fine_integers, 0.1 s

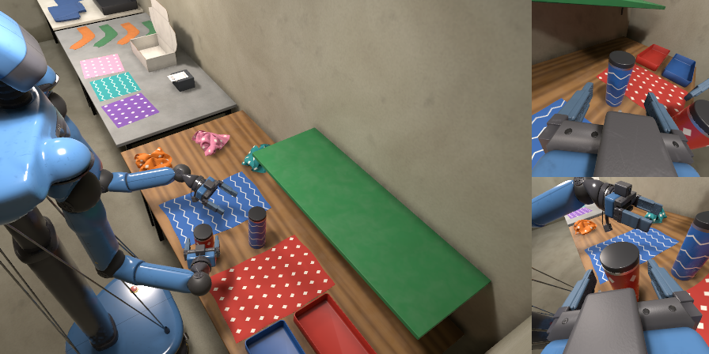R 382 -247 183, 41 85 -33, 90 -43 2, 94. L 545 -137 198, 50 -81 -31, -85 -53 0, 94. Base. Camera 139 -1033 1348, 38 58 -72, 85 -53 2
38164,-24688,18272,-18139,-11709,-13154,9400,54483,-13750,19763,18863,-10529,13762,9400,0,0,0

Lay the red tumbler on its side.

38125,-24703,16357,-18148,-11715,-13164,9400,54345,-13760,17859,18848,-10533,13770,9400,29,-2,1
